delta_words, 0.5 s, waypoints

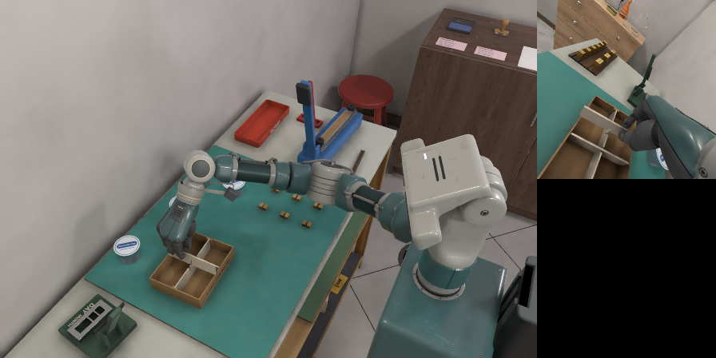R -198 939 713, -4 100 -6, -48 -7 -87, 0, tips 16 40 124, 17 54 126, 6 44 66, -10 42 59, -22 40 54. Base. Camera 1838, 1 69 72, 100 -1 0

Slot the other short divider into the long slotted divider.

R left 6 down 7 away 3 tipnear 1 tipright 1t500506498i501493498m500500501r500499500l501500500 B500500500
